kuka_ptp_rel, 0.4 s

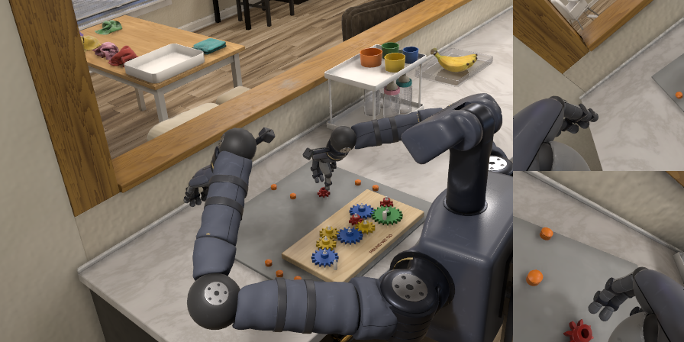R joints 87 60 -95 96 -128 70 -104, 610 -379 55, 1 0 -100, 86 -52 0, 35, tips 15 22 125, 24 72 126, 6 72 125, -10 40 66, -21 40 59. L joints 103 43 -68 104 77 -95 51, 540 159 320, 0 0 -100, -99 13 0, 96, tips 15 12 123, 21 -106 124, 4 -106 125, -13 -107 122, -28 -104 102. Torso joints 722. Base. Camera -274 998 1109, 55 -66 -52, -80 -59 -10

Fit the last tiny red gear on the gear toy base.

R: PTP_REL {A1 -0.65, A2 -0.34, A3 -0.18, A4 -0.56, A5 -0.29, A6 -0.49, A7 0.22}
R: GRIP(24.1)
R: SET_thumb({thumb_x -0.1, thumb_y 5.5, thumb_z -0.5})
R: SET_index({index_x 0.1, index_y -5.9, index_z -0.2})
R: SET_middle({middle_x 0.0, middle_y -5.1, middle_z 0.0})
L: PTP_REL {A1 -0.02, A2 -0.01, A3 -0.01, A4 -0.06, A5 -0.01, A6 0.03, A7 -0.04}
